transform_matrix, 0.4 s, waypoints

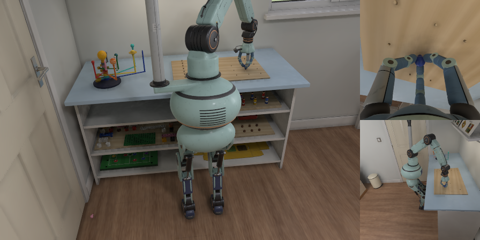R 376 -361 820, 0 0 -100, 99 -17 0, 17, tips 0 -16 146, 15 8 146, -14 8 146. Base. Camera -1275 254 1536, 84 -9 -54, -14 -99 -5
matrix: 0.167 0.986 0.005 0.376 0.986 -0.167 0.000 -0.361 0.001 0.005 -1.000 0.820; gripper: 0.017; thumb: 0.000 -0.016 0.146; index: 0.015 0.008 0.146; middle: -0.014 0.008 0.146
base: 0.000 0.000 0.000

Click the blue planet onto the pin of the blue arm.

matrix: 0.167 0.986 0.005 0.379 0.986 -0.167 0.000 -0.342 0.000 0.005 -1.000 0.849; gripper: 0.001; thumb: 0.000 -0.001 0.139; index: -0.003 -0.002 0.135; middle: 0.005 -0.004 0.135
